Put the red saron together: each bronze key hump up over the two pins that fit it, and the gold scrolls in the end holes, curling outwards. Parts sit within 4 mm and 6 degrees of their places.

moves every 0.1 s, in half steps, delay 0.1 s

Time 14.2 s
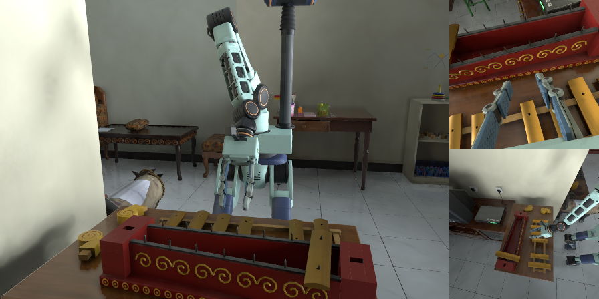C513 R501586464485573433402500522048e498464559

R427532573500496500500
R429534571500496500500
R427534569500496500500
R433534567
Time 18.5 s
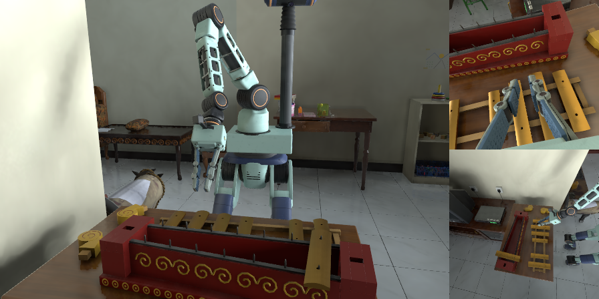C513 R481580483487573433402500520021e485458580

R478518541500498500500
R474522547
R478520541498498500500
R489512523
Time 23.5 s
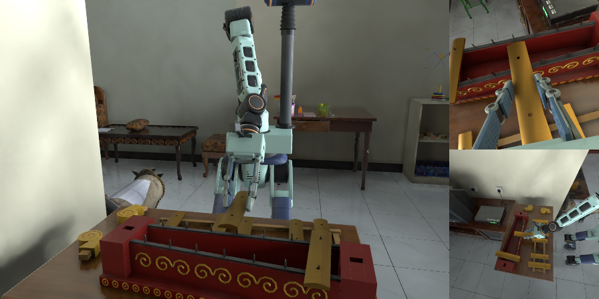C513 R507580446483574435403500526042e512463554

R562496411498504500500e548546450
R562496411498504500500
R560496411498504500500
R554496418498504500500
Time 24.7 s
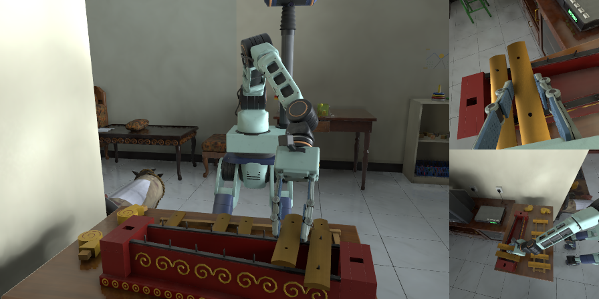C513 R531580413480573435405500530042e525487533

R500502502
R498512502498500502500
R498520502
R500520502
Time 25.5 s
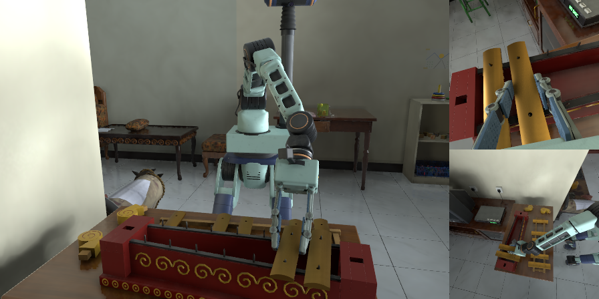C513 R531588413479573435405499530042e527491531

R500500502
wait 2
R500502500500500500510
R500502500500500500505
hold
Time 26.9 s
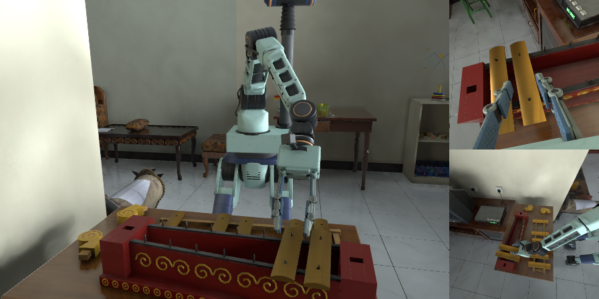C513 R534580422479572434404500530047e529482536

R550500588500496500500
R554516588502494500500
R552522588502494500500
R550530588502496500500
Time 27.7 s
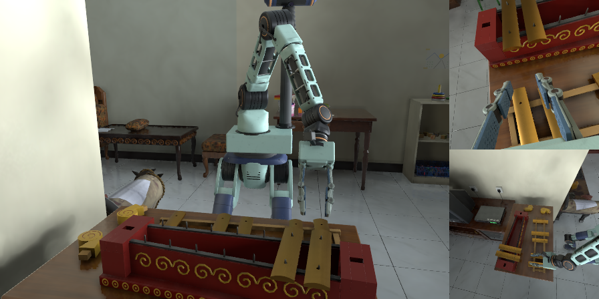C513 R556589459485573433402500522047e542466550

R543546576500496500500
R537540562500496500500
R526532545
R515518525502498500500
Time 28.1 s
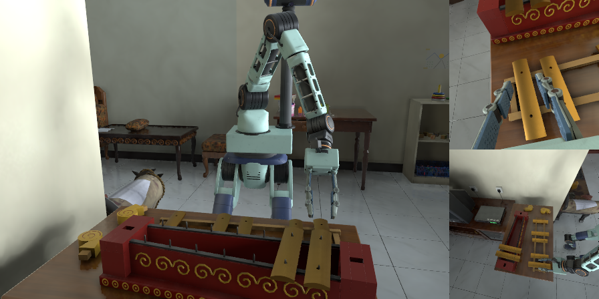C513 R565597474487573433402500519047e546468549

hold
hold
hold
R500518490498500500510
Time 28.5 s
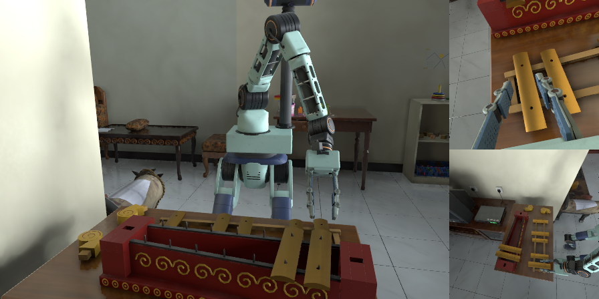C513 R566599476487573433402500518047e547469549

R497534482
R497540482498500500500
R498538490498500500500
R500536496
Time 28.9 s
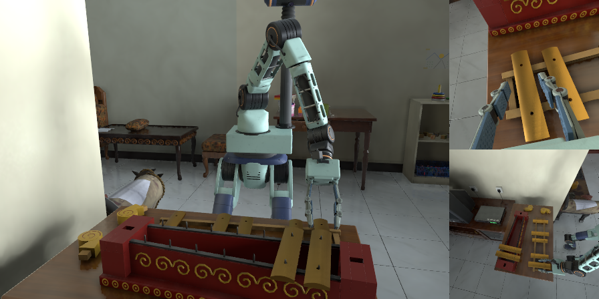C513 R566606473487572432402500519057e547474544

R500530498
R500518500
hold
hold
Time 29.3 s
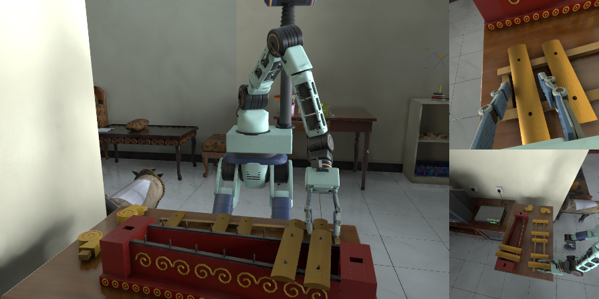C513 R566611472487572432402500518057e548480540

hold
R500500500500500500462
hold
hold
hold
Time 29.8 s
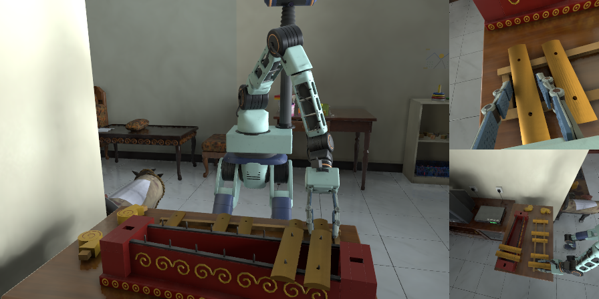C513 R566611472487572432402500518045e548480540

hold
hold
hold
hold
R500466500
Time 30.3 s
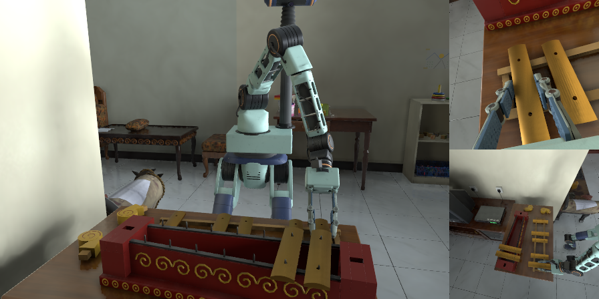C513 R566611472487572432402500518041e548480540

R500432498
R494402490
R485396485498502500500
R468404465
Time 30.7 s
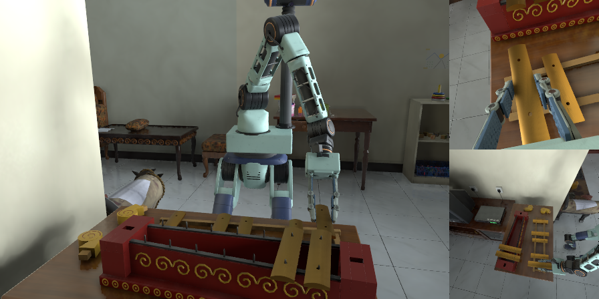C513 R565597471487572432402500519041e546471547

R454420446498504500500
R441444431
R435458425498504502500
R429472423498506502500
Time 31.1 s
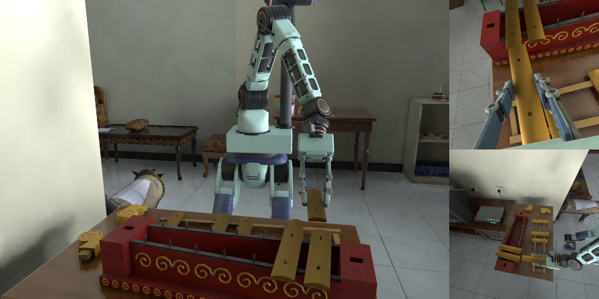C513 R554582459486573433402500521041e540462554

R428482421498506500500e487518477
R429490423498506500500
R430494421
R431496423498504500500
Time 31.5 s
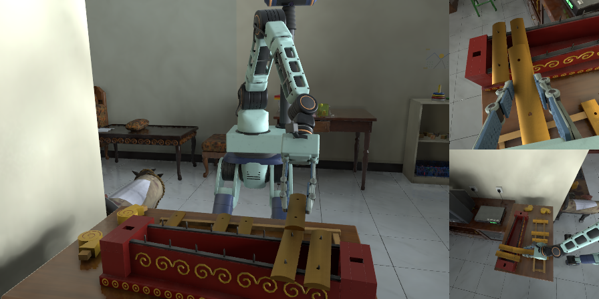C513 R539579442483573434403500525041e536465550

R428498421498506500500
R431498423498506500500
R435496425498504500500
R445496438498504500500
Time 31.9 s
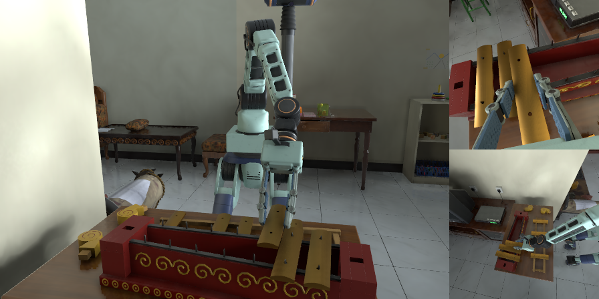C513 R523580425480573435404500529041e528474541

R458496454
R481496477
R496494492
hold
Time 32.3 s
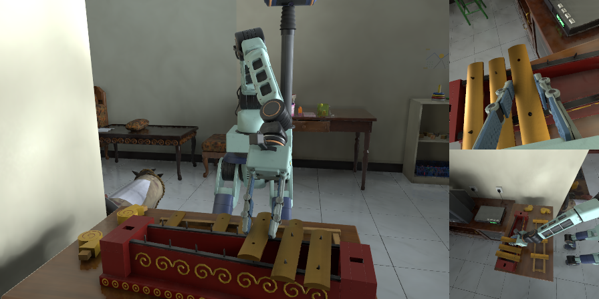C513 R515580417479573435405500530041e520482536

hold
hold
hold
R502494502
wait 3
R500506502498500502500
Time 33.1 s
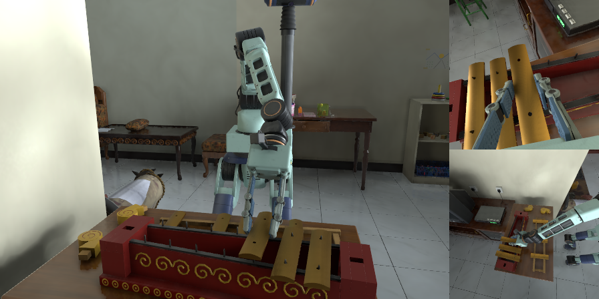C513 R516580417479573434405500530041e520482536

R500518502
R502524502
R500520502
R500520502
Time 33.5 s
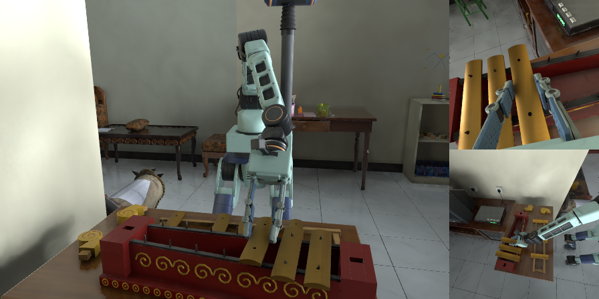C513 R516584417479572434405499530041e522484535

R500522502
R500512502
hold
R500498502
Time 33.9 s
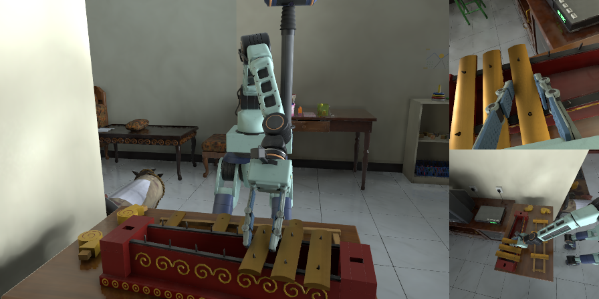C513 R516588417479572434405499530041e524486534

hold
R500502500500502502510
R500502500500502502506
R500502500500500500500
hold
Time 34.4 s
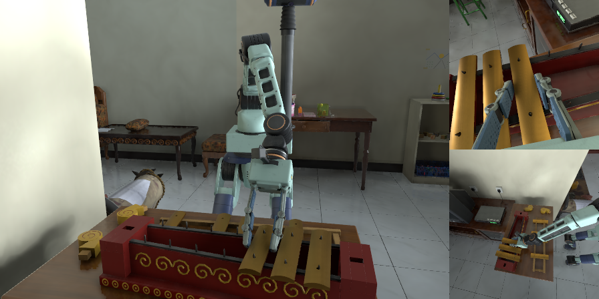C513 R516588417478572434405499531047e524486533

hold
hold
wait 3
R498502500
hold
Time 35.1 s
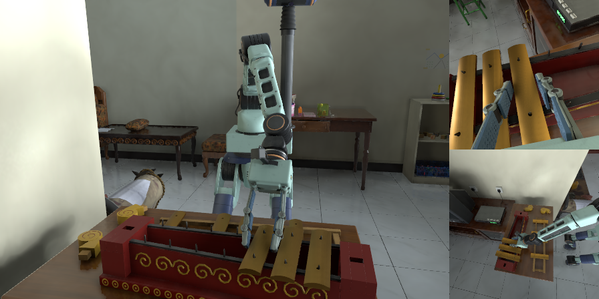C513 R516588417478572434405499530047e524486533

hold
hold
R507474520
R512450540
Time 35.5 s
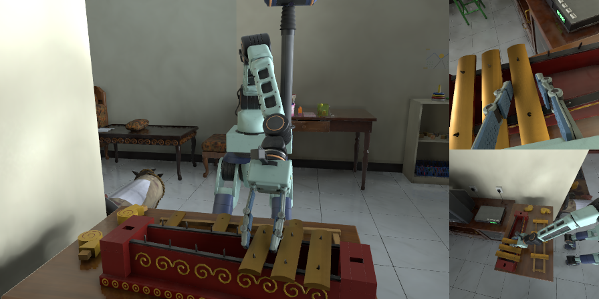C513 R516588418478572434405499530047e524486533

R503446562500498500500
R487466579502496500500
R472484591502496500500
R464500598502496500500e470448549
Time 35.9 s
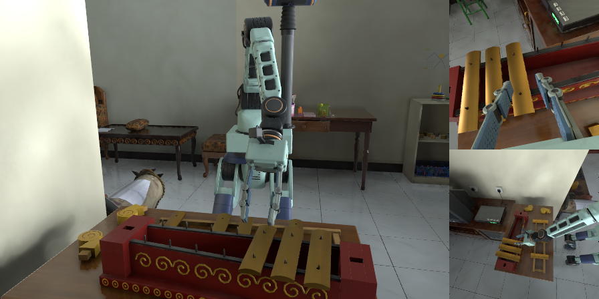C513 R515578432479572433404499528047e527472543

R462516602504496500500e426462547
R456522602502496498500e414472546
R462528600502494498500e418480542
R464534596502494498500
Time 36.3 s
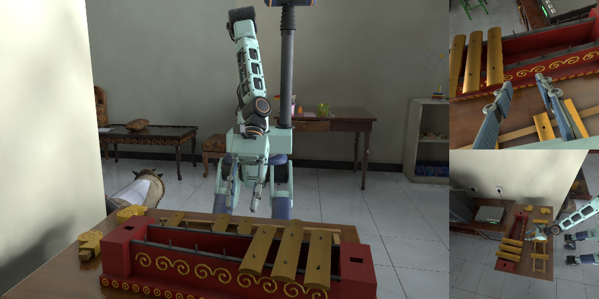C513 R507582454482573434403499525047e515463554

R462540594502496498500
R464544594502496498500
R466546588502494500500
R468548584502494500500
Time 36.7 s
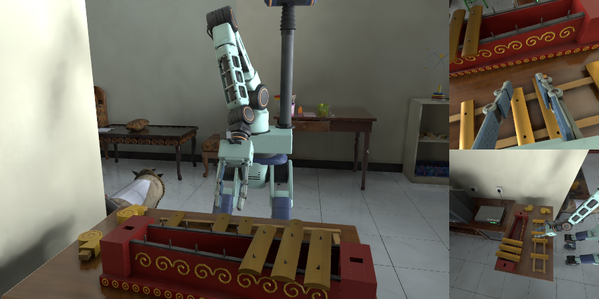C513 R499591475485574434402500522047e497463561

R473544569
R480536553502498498500
R489522531
hold
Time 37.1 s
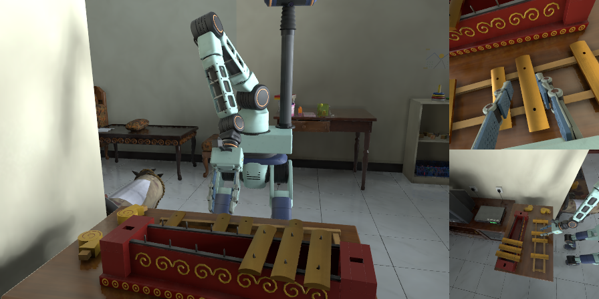C513 R494599489487574434402500519047e484467565

hold
hold
R496526490500500500509
R493550484
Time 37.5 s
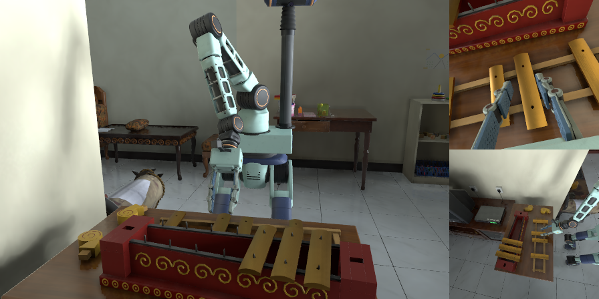C513 R494600489487574434402500519047e483468565

R495558488
R498546496
R500526498
R500510500
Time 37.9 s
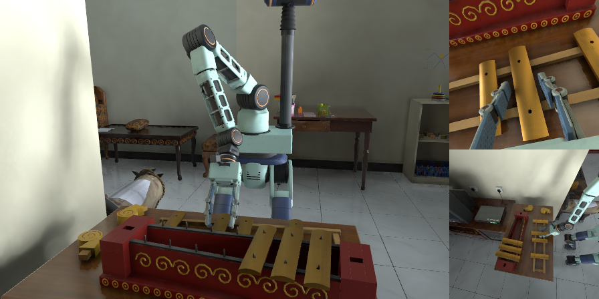C513 R493611487488575434402500519056e478478559

hold
hold
R500500500500500500462
hold
hold
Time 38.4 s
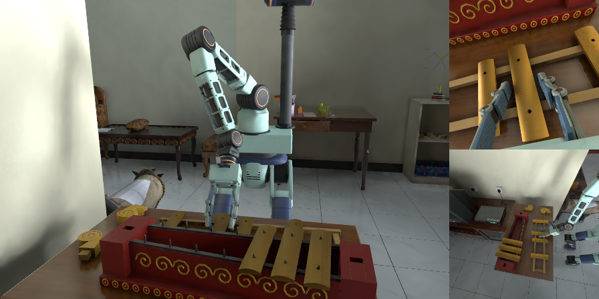C513 R493612487487574434402500519054e477479558

hold
hold
hold
hold
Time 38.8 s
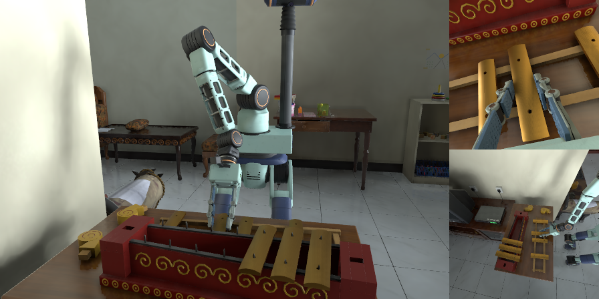C513 R493612487487574434402500519040e477479558

hold
R500464500e521464517
R500428500e540430536
R502398490e556412552
R503390480
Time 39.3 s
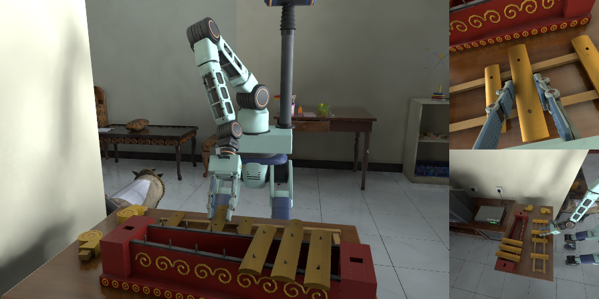C513 R493602487488575435402500519040e481472562

R506400456498502502500
R507416432498504502500
R512442409498504500500
R513460397498506500500
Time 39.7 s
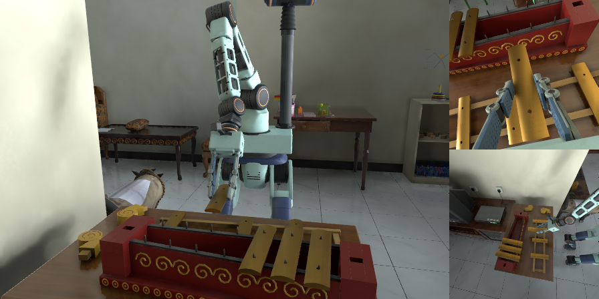C513 R494582475486575435402500521040e497457569

R515482393498506502500
R515492393498506502500
R513500393498506500500
R513504395498508500500
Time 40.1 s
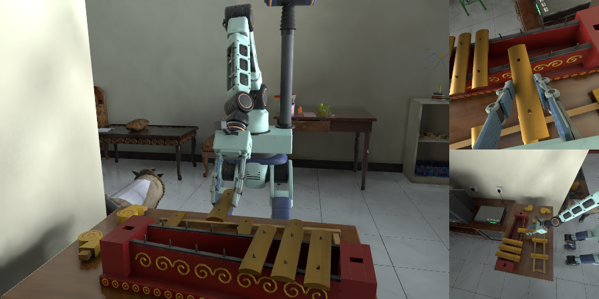C513 R497579452484575436403501525040e512460557

R511504397498508502500e627566428
R513500395498506502500e623584432
R508498410498506502500
R505498432
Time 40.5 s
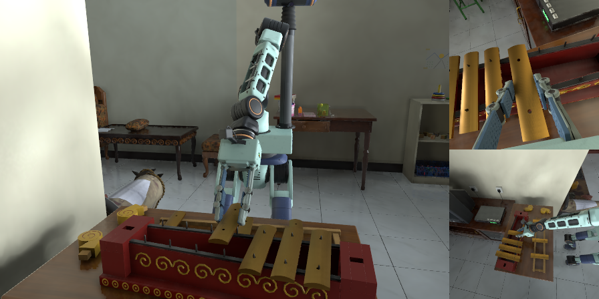C513 R501580429482576437404501529040e538475542

R498498464
R493498488498502502500
hold
hold
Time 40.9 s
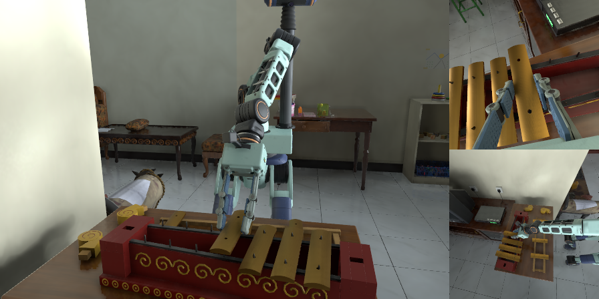C513 R502580422481575437405501530040e546484537

hold
hold
hold
R496496502
hold
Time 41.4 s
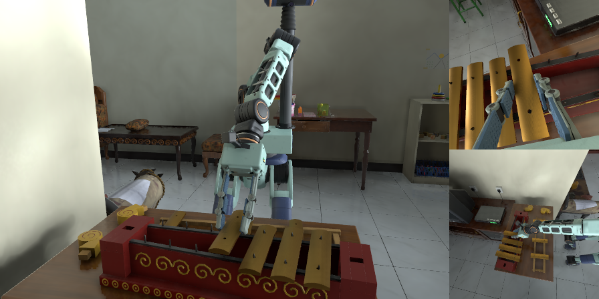C513 R501580422480575437405500530040e545484536

hold
hold
R502508502498500502500
R502518504
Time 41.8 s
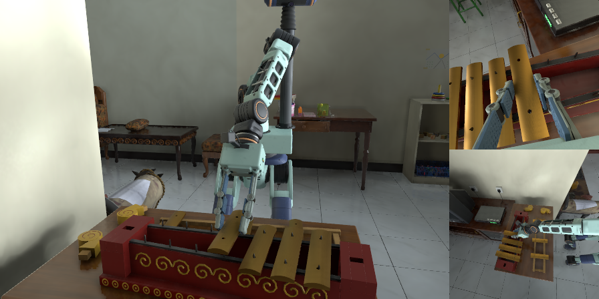C513 R501580422480575437405500530040e545484536

R502522504498502502500
R500518502
R500520502
R500520500
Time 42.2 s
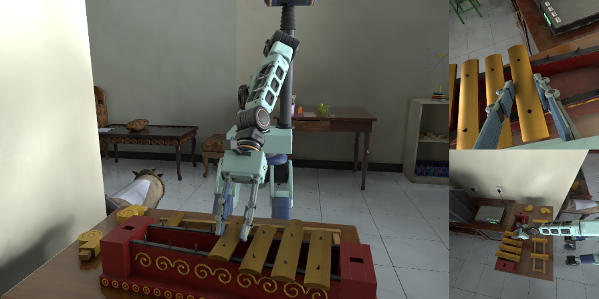C513 R501585422479574436405499531040e545486535

R500512500
hold
hold
hold
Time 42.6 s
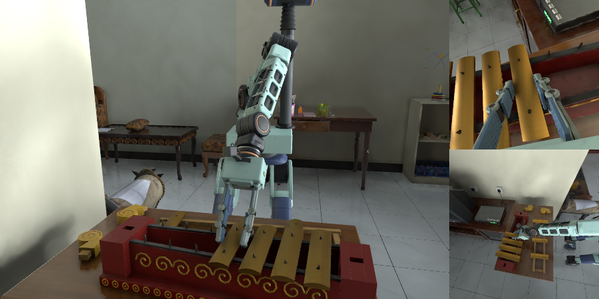C513 R501588422479574436405500531040e543487534

R500502502500500500510
R500502502500500500505
hold
hold
hold
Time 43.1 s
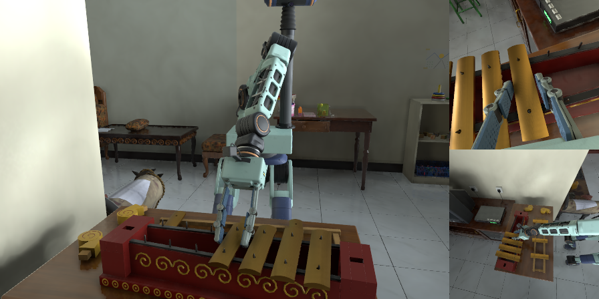C513 R501588422479574436405500531045e543487534

hold
hold
hold
R502500500
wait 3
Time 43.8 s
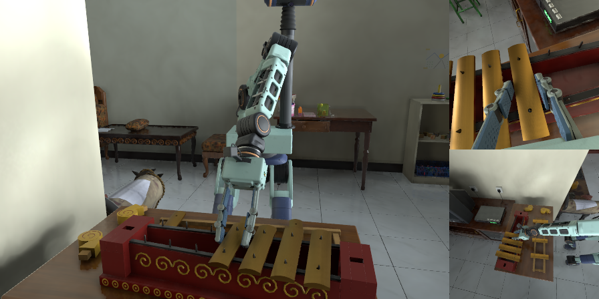C513 R501588422479574436405500531045e543487534

R507476516
R508452536500498500500
R493444558
R471462573500498500500
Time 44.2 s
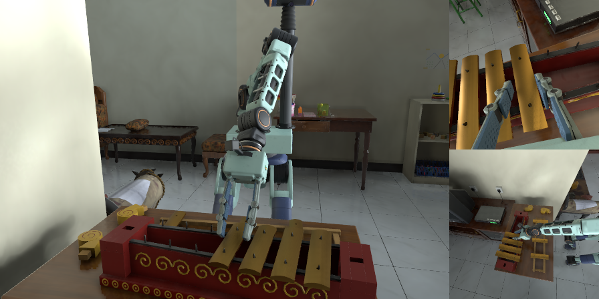C513 R502583426479574436405500531045e543481538

R455482578502496500500
R446494580
R444504581502496498500
R443506577500494498500
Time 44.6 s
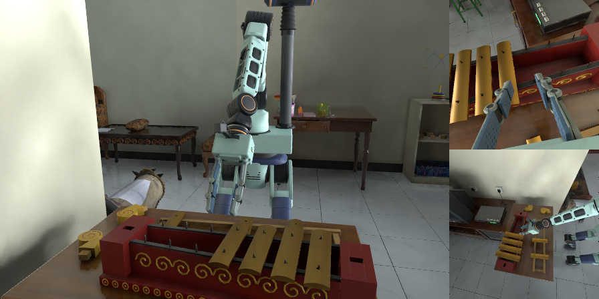C513 R494578443480574436404499529045e524466549

R443510577500494498500e384486557
R442518581500494498500e398494559
R440524585500494500500e399502561
R438530585500496500500
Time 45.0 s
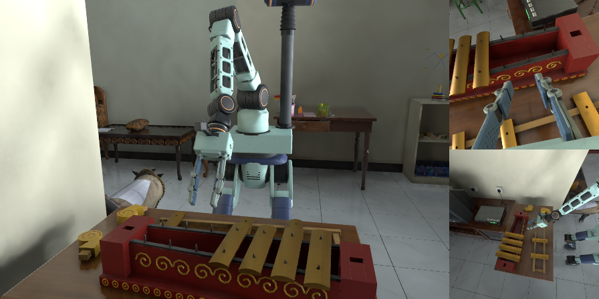C513 R482581461483574435403499525045e497462562

R440536583500496498500
R442540581500496498500
R441542579500496500500
R443546577500496500500
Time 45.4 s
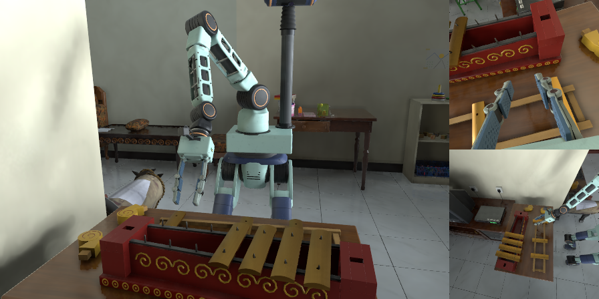C513 R469589479485574435402500522045e477466576

R449544568
R460538554500498500500
R475524533500498500500
R489512517
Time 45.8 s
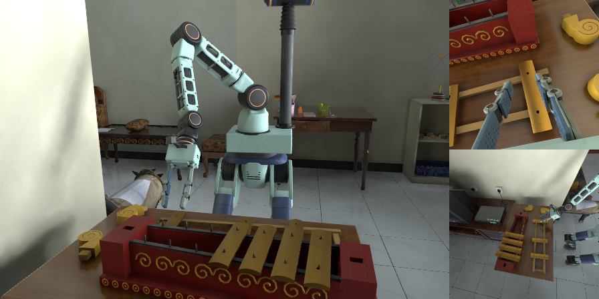C513 R458598494487574434402500519045e462474589

hold
hold
hold
R500518494500500500510
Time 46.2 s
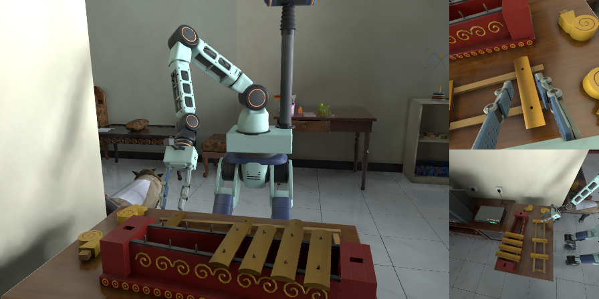C513 R457599496487574434402500519045e460475591

R499536488
R499542488
R498538492
R500536498
